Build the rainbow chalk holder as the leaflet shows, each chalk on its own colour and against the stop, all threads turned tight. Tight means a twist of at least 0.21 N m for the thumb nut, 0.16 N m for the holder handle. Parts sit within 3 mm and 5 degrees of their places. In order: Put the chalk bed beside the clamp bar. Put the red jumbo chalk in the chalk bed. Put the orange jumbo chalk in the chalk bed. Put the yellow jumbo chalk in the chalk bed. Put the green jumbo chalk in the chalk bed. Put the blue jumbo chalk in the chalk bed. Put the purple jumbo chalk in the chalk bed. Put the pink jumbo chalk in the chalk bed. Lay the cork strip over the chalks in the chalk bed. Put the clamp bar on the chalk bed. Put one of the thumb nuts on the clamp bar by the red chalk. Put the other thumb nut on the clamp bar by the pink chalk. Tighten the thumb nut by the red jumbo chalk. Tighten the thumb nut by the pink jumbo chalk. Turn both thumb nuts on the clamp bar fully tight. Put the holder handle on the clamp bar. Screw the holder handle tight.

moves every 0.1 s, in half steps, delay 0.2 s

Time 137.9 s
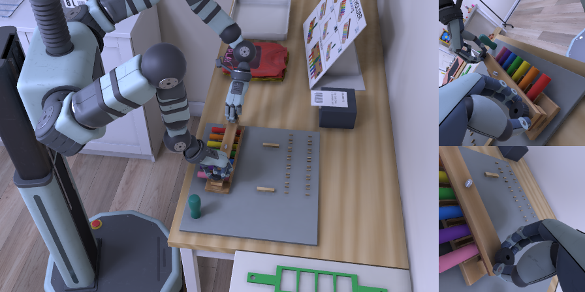C546 R486766480499600501600501507020t513523604i521555605m505556605r492535547e464652459 L499765541501600500540500592020t513477604i520445605m505444605r492465547e461671577

R500498496498586498500e500522562 L496498500500582500500
R500498496500596498500 L496498500500592500500
R498498496500600498500 L496498498502596500500
R496498496500600500500 L496498498502596500500t502482495m500510496
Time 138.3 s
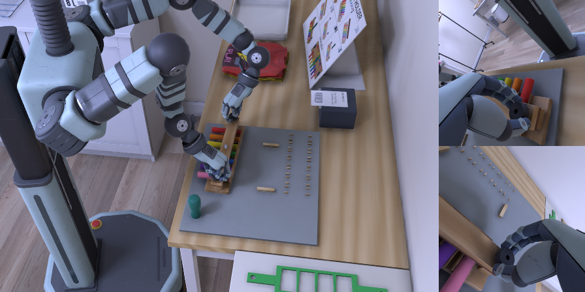C546 R486766480499600500586501449020t513522604i521555605m505556605r492536547e464657473 L499765541501600499584500554020t512477604i520445605m505444606r492464547e465678564

R496498496500600500500 L496498498500598500500
R496498496500596500500t502515496i498493498m500493497 L496498500500592500500t502485496i499507498m500508497
R496496496500564500500t501506499i499498499m500497499 L496496500502562500500t500494499i500502500m500503499
R496496498500524500500t500500499i500501500m500501500 L496496500502524500500t499500500i500499500m500499500
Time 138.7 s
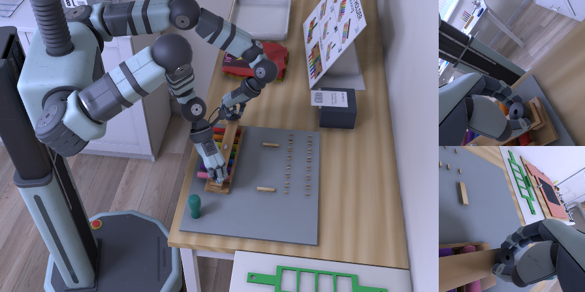C546 R486766480500600501528500404020t513522605i521554605m505556605r492536547e465663477 L499765541500600499599499483020t512478604i520445605m506444605r492464547e465682547

R496496498498498500500t500500499 L496496500500498500500t499500500e504514510
R496496500498482500500t500500499i500501500m500501500 L494496502500482500500t499500500i500499500m500499500e507514526
R498498500500450500500i500501500m500501500 L496498502500452500500t500500499i500499500m500499500
R500498500502418500500t500498500i500503500m500503500 L496498500500420498500t500502499i500497500m500497500
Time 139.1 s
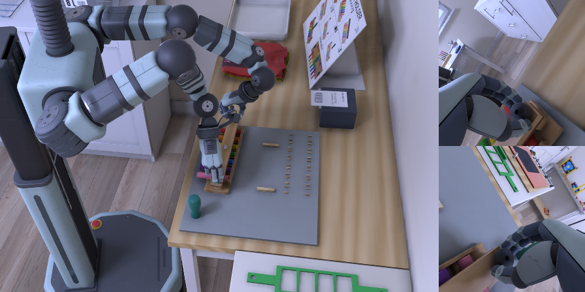C546 R486765479500600500512500401024t513520604i521556605m505557605r492536547e466663477 L499765541500600500595500468024t512480605i520444605m505443606r492464547e465683547

R498498500500404500500t500496501i500506500m500505500r500499502 L496498500500404498500t501504500i500495500m500496500r500501502
R496498500500400500500i500505500m500503500r500499504 L496498500500400500500r500501504
R496500500500400500500r500498505 L498500498498400500500t501502500r500501505
R498500500500402500500t500501500r500499505 L500498498500404500500t501500500r500501505
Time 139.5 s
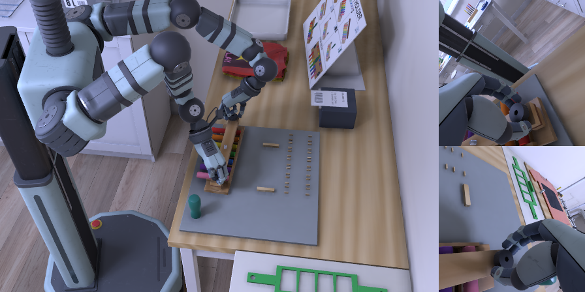C546 R486765479500600500566500425031t513517605i521560605m505561605r492535548e463657476 L499764541501600500596499527030t512483604i520440605m506439606r492465548e466679562

R500500500500410500500r500499504 L498498498500414500500r500501504
R498500500502422500500i499500500e505482422 L498498498500424500500
R498500498502428500500e495476426 L498498498500430500500
R498498498500432500500r500500501e493478426 L498498498500434498500r500500501
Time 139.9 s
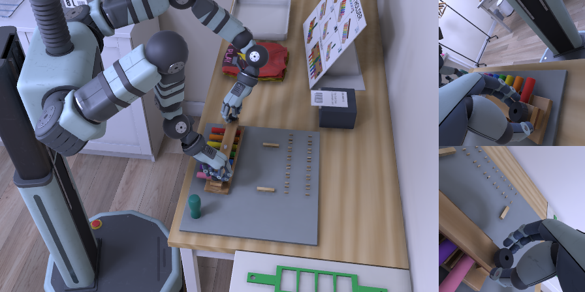C546 R485766480499600500599501486032t513517605i520562605m505561605r492534554e463653463 L499765541500600500557500582032t512483604i520439605m506438606r492466554e462672574

R498498500500436500500e497492410 L498498500500438498500
R498498502500436500500 L498498500500440500500
R500498502500430500500 L500498498500434500500
R498498500502424500500 L500498498500428498500
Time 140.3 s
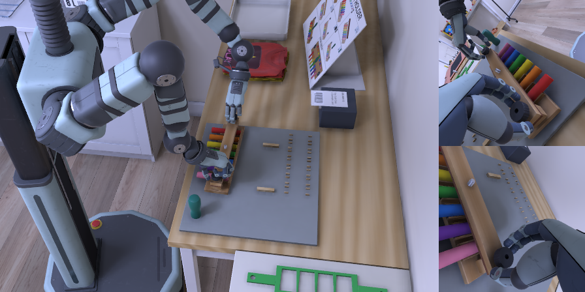C546 R485766479499600500594501534032t513517605i520562605m505561605r492534555e462651444 L499765541500600500511500599032t513483605i520439605m506438606r492466555e458665581

R496500500502418500500 L500498500500422498500e481480527
R496500502500408500500 L500498500500412500500
R498498504500402500500 L500500502500406500500
R498498502500400500500 L500500502500402500500
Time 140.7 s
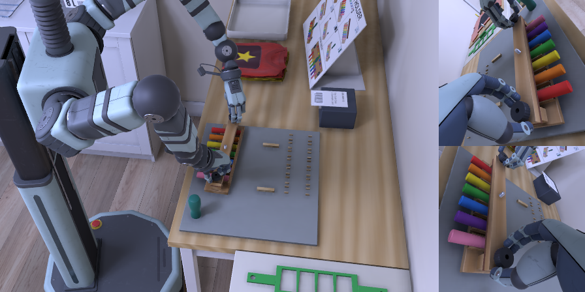C546 R485766479499600500560500580032t513517605i520562605m505561605r492534555e461655428 L500764540500600500456500590032t513483605i520439605m506438606r492466555e454660586

R498500500500400500500 L500498500500404498500
R496500498500404502500 L498498500502408498500
R496500498500410502500 L500498500500412500500
R496498500500414500500 L500498500500414500500
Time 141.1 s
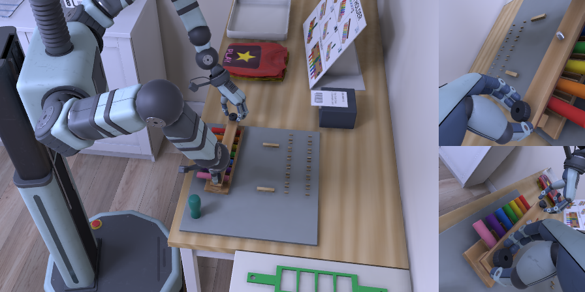C546 R486766480500600500490500599032t513517605i520562605m505561605r492534555e464657434 L499765541500600500408500538032t513483605i520439605m506438606r492466555e454655577

R496498502500414500500 L498500500500414500500
R496498502500408500500 L498500500500408500500
R496498500500404500500 L498500502502404500500e517536425
R496498500500432500500 L498498502502430500500
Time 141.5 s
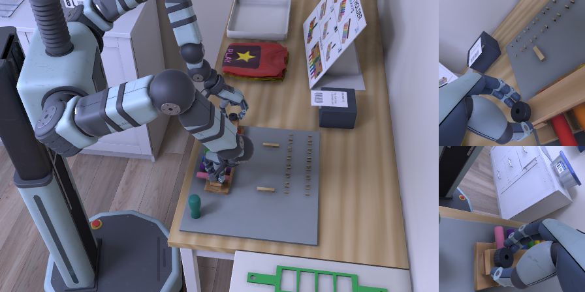C546 R485766479500600500431500572032t513517605i520562605m505561605r492534555e469660449 L499765540500600499403499475032t513483605i520439605m506438606r492466555e457656557

R496498502500472502500 L498498502500468498500
hold
hold
hold
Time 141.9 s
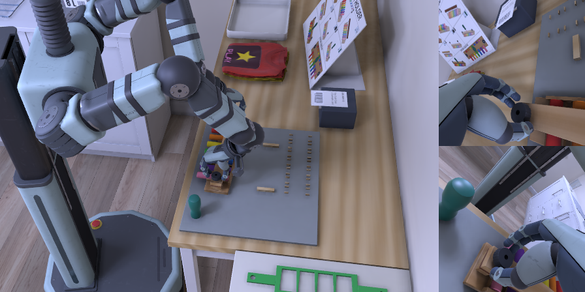C546 R485765480499600500408499539032t513517605i520562605m505561605r492534555e469662458 L499765541500600499421500438032t513483605i520439605m506438606r492466555e459660552

hold
R500500500498504498500t500503500i500498500m500497500 L498500500500502502500t500497500i500502500m500503500
R500500498498508498500t500506500i500494500m500495500 L498500498500506502500t500495500i500505500m500506500
R498500498500512498500m500495500 L498500498500510500500t500495500m500506500
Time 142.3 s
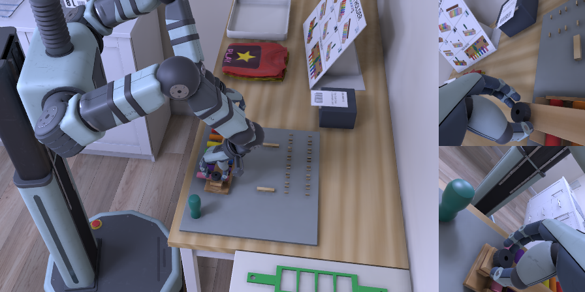C546 R485766479499600500408499540032t513517605i520562605m505561605r492534555e469662457 L499765540500600499421500439032t513483605i520439605m506438606r492466555e459660552

R498500500500520500500t500506500i500495500m500495500 L498498500500518500500t500495500i500505500m500506499
R498500500500550500500t500500499m500499500 L498500502500548500500t500501500i500505500m500501499
R498500500500582500500t501508498i500497499m500497498r500500499 L498500502500580500500t500497499i500501500m500503499
R498500502500590500500t502515496i499494498m500493497r500500498 L498500500498590500500t500489497i499503499m500505498r500500498
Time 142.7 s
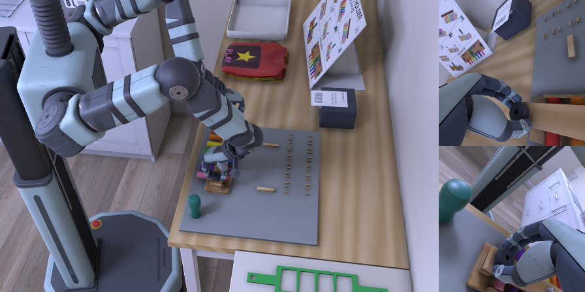C546 R485766479500600500415500552023t512521605i520557606m505557606r492534555e469661452 L499765540499600500414499449023t513479605i520444605m506443606r492466555e458658555

R500500502500588498500t503520494i499491497m499490496r500500497 L498498500498588500500t500481495i499506498m499508498
R500498502500588498500t503518495i499492498m499491497 L498498502498588498500t500481494i499508497m499508497r500500497
R500498502500588498500t502513497i499495499m499493498r500500498e480490439 L498498500498590498500t500483495m500508497e483516595
R500500502500592500500r500500498 L500498500500592500500t500483495m500509497r500500498
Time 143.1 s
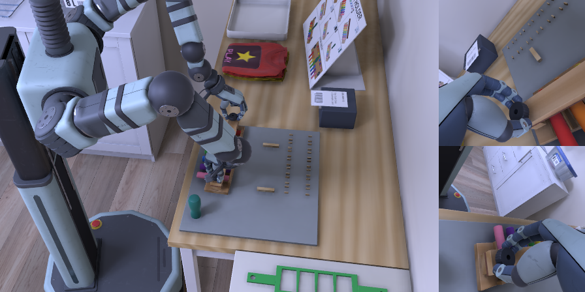C546 R485766479500600499465500594021t513523604i520556605m505557605r492534553e465658436 L499765540499600500401499512020t514478604i520445605m505444605r492466554e455656576

R500500500500596500500r500500498 L500498500500596500500r500500498
R500498500500598498500r500500498 L498498498498598498500r500500498
R500500500500600498500 L498498500498600498500r500500498
R500500498500592498500i499494498r500500498 L498496500500594500500
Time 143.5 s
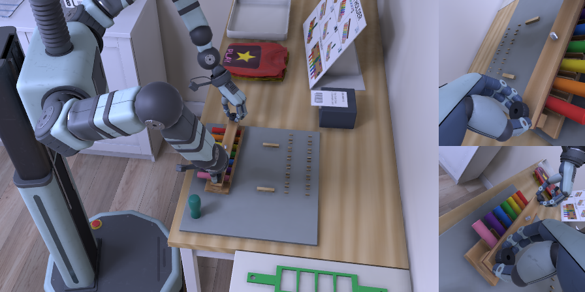C546 R485766479499600500534501594021t513523605i520556605m505557605r492534551e461656428 L500765540500600500432500573020t514478604i520445605m505445605r492466551e453660587

R500498498500580498500e510490546 L496496500500580500500t499483495r500499498
R500500498498572498500 L496498498500570500500
R500500498500568498500t501512496r500501499 L496498500500566500500
R498498500500564500500e506490604 L496498500500564500500
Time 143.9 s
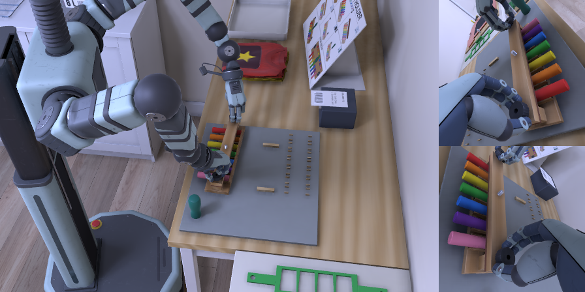C546 R485766479499600500584501554021t513523605i520556605m505557605r492534549e462653438 L500765540500600500490500600020t514477604i520444605m504445606r492466549e457665583

R498498500500562500500e507506588 L496498500500562500500i498509498r500499499
R498498498500566498500t501513496r500501499e509518584 L496498500500562502500
R500498498500570498500e507524580 L496498500500566502500
R500496498500574498500t501514496i499493498m500492497r500501499 L496498500500570500500
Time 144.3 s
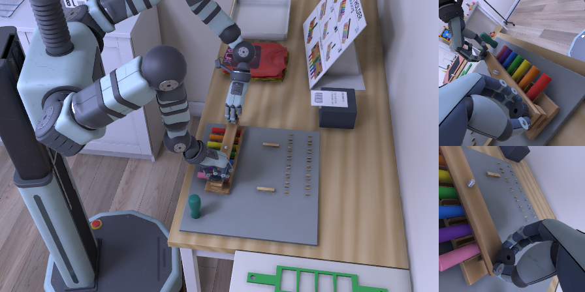C546 R485766480499600500600501510021t513523604i520556605m505557605r492535548e464653458 L499765540501600500538500593020t513477604i520444605m504444606r492465548e461671576

R500496496500584498500t500512497i499494499m501493497e500524562 L496498500500580500500
R498498496500594498500 L494498500500590500500
R498498496500600498500 L496498500502596500500
R498496496500600498500t501513497 L496498498502596500500
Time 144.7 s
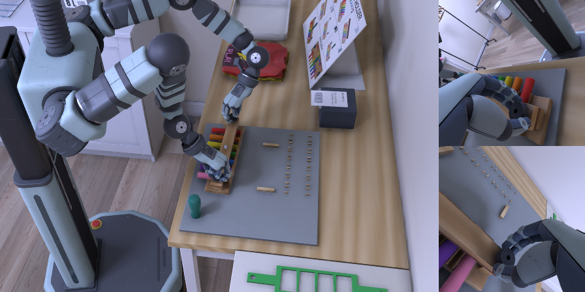C546 R486766480500600500588500453021t513522604i520556605m505557605r492536547e464658472 L499765541500600499582500557020t513477604i520445605m504444606r492464547e465678565

R496498496500600500500 L496498500500596500500
R496498498500598500500t502512497i499496499m499494498 L496498500500596500500t499485495i499508497r500499499
R496496498500570500500t501506499i500498499m500498499 L496498500500570500500t500493498i500503499m500504498e494506440
R496496498500532500500t501500500i500501500m501500500 L496496500500532500500t501500500i500499500m500499500r500501500
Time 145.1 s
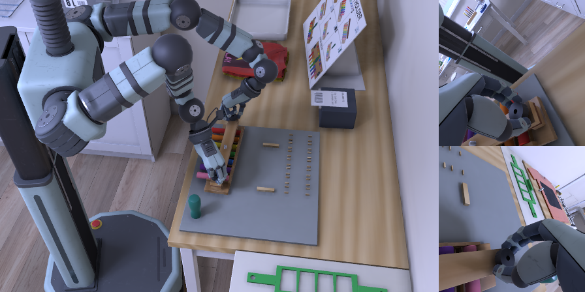C546 R486766479500600500532500405021t512522604i520555605m506556605r492536547e465663477 L499765541500600499599500488020t512477604i520445605m504444606r492464547e465683549

R496496498500504500500t500499500m500501500 L496496500500502500500r500501501
R496496500500488500500i500501500 L496496500500486500500t499500500i500499500m500499500
R498498500500458500500t500500499i500501500m500501500 L496498502500458500500t499500500i500499500m500499500
R500498500500422500500t500499500i500502500m500502500 L496498500502424498500t500501500i500498500m500498500
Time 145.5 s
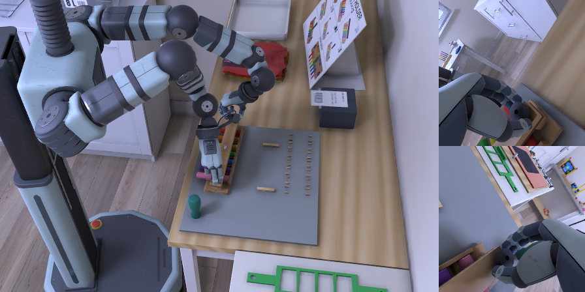C546 R485766479500600500511500401025t512520605i520556605m506558605r492536547e466664476 L499765540500600499594500467024t513480605i520444605m504443606r492465547e465682546

R498498500500404500500t500496500i500504500m500504500 L496498500502406498500t501504500i500495500m500495500r500500501
R498498500500400500500t500496500m500503500 L496498500500402500500i500496500r500501504
R498500500500400500500t500498500r500499502 L496498500498402500500t500502500m501498500r500501505
R498500500500400500500i500501500r500499504 L500498498500402500500r500501505
